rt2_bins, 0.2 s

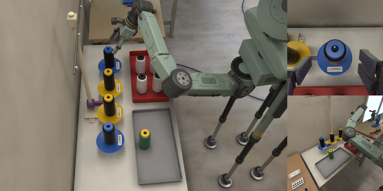R 762 -288 238, 52 -7 -85, -12 -99 0, 80. Camera 831 742 1249, -12 -57 -81, -98 18 2

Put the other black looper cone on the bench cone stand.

0 102 131 148 128 128 128 84
